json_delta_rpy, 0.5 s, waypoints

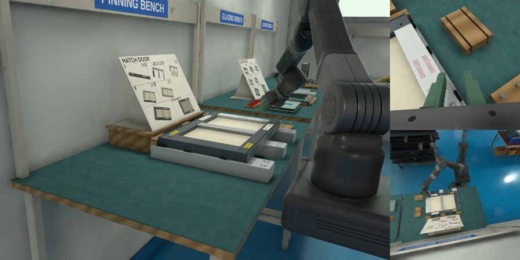R 442 -635 901, 65 -33 -69, -45 -89 0, 26. Base. Camera 56 779 1202, 44 -86 -28, -88 -47 4

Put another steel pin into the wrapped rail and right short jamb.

{"arm": {"position": {"x": -110.5, "y": -154.9, "z": -47.8}, "rotation": {"roll": -0.2, "pitch": 0.1, "yaw": -16.4}}, "base": {"forward": 0.0, "left": 0.1, "turn_left": 0.0}}
